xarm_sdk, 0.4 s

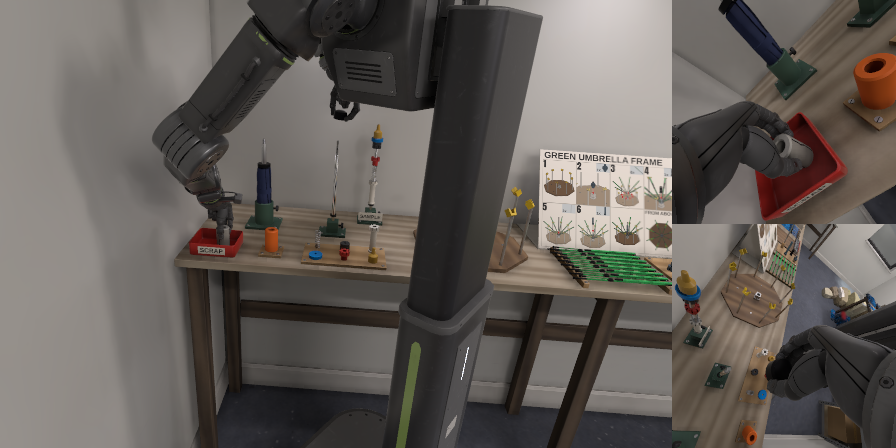R 332 -193 361, 21 6 -98, -94 -27 -22, 27, tips 13 20 105, 21 58 105, 5 60 106, -9 36 47, -18 35 42. L 502 58 51, 0 0 -100, -59 81 0, 29, tips 13 -16 105, 21 -56 106, 5 -58 106, -9 -35 47, -18 -35 43. Base. Camera -380 720 545, 56 -73 -39, -77 -63 6
right.set_servo_cartesian([331.5, -192.6, 360.6, -167.5, 0.1, -73.7])
right.set_gripper_position(282)
right.move_thumb(13.4, 19.7, 104.5)
right.move_index(20.5, 58.5, 105.3)
right.move_middle(5.3, 59.7, 105.5)
right.move_ring(-8.8, 35.7, 47.0)
right.move_little(-18.4, 35.5, 42.5)
left.set_servo_cartesian([502.0, 57.9, 50.5, 179.9, 0.2, -144.1])
left.set_gripper_position(301)
left.move_thumb(12.8, -16.0, 104.8)
left.move_index(20.9, -56.4, 105.8)
left.move_middle(4.6, -57.9, 105.8)
left.move_ring(-8.8, -35.3, 47.2)
left.move_little(-18.3, -35.2, 43.0)
base.move(0.0, 0.0, 0.0)

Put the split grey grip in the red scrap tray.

right.set_servo_cartesian([331.4, -192.3, 360.8, -167.5, 0.1, -73.7])
right.set_gripper_position(126)
right.move_thumb(14.3, 31.6, 101.7)
right.move_index(19.7, 53.5, 104.3)
right.move_middle(5.2, 52.3, 103.4)
right.move_ring(-9.0, 36.0, 47.0)
right.move_little(-18.0, 35.0, 42.9)
left.set_servo_cartesian([501.4, 57.4, 74.7, 179.9, 0.2, -144.0])
left.set_gripper_position(394)
left.move_thumb(12.8, -10.7, 104.8)
left.move_index(20.9, -64.3, 105.8)
left.move_middle(4.6, -64.8, 105.8)
left.move_ring(-8.9, -35.4, 48.1)
left.move_little(-18.1, -34.7, 44.0)
base.move(0.1, -0.1, 0.0)
